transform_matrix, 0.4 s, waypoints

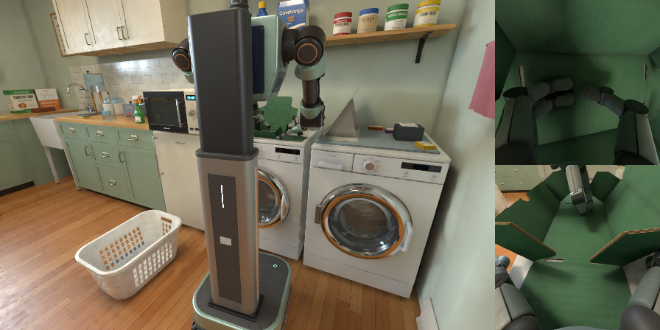R 597 -37 867, 13 91 -40, 99 -12 4, 126, tips 0 -102 126, 12 105 126, -12 103 128. L 637 84 859, 28 -30 -91, -28 -93 22, 11, tips 0 15 130, 12 -14 130, -12 -12 128. Base. Camera -799 -339 1195, 88 34 -35, 35 -94 -3
right matrix: 0.015 0.992 0.126 0.597 0.406 -0.121 0.906 -0.037 0.914 0.038 -0.404 0.867; gripper: 0.126; thumb: 0.000 -0.102 0.126; index: 0.012 0.105 0.126; middle: -0.012 0.103 0.128
left matrix: 0.919 -0.280 0.279 0.637 -0.193 -0.934 -0.299 0.084 0.344 0.221 -0.912 0.859; gripper: 0.011; thumb: 0.000 0.015 0.130; index: 0.012 -0.014 0.130; middle: -0.012 -0.012 0.128
base: 0.000 0.000 0.000

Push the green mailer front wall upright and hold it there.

right matrix: 0.046 0.982 0.186 0.595 0.403 -0.188 0.895 -0.030 0.914 0.034 -0.405 0.871; thumb: 0.000 -0.087 0.138; index: 0.012 0.103 0.128; middle: -0.012 0.086 0.139
left matrix: 0.921 -0.282 0.269 0.636 -0.192 -0.928 -0.318 0.082 0.340 0.241 -0.909 0.849; gripper: 0.015; index: 0.012 -0.015 0.130; middle: -0.012 -0.019 0.135
